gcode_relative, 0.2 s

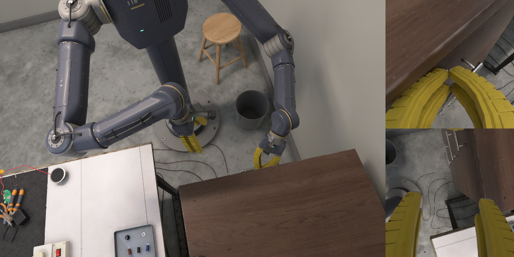R 556 -56 299, 22 19 -96, 82 -57 8, 86. L 729 122 80, 42 -61 -67, -83 -56 0, 0. Camera 863 -124 1118, -39 7 -92, 44 89 -12

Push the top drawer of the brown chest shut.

T1 G91 G1 X0.0 Y-0.1 Z0.0 A0.0 B0.0 C0.0 S86.0
T2 G91 G1 X1.2 Y0.1 Z-0.1 A0.0 B0.0 C0.0 S0.2
